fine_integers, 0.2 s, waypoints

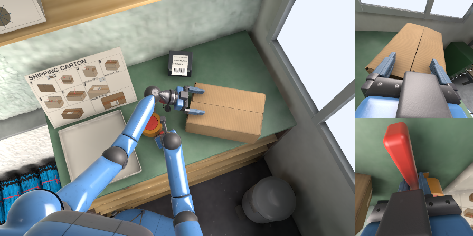R 548 70 25, 31 31 -90, -71 71 0, 27. L 718 -58 150, 28 -90 -32, -95 -30 1, 94. Base. Camera 134 -137 1416, 35 12 -93, 31 -95 0
54766,6976,2496,-10418,25086,2361,2655,71774,-5777,15042,17046,-12347,12137,9369,0,0,0

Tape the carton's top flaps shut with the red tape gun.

54043,6148,5533,-9937,23910,2956,3,71766,-5776,13660,17143,-12411,12068,9352,-2,1,-1
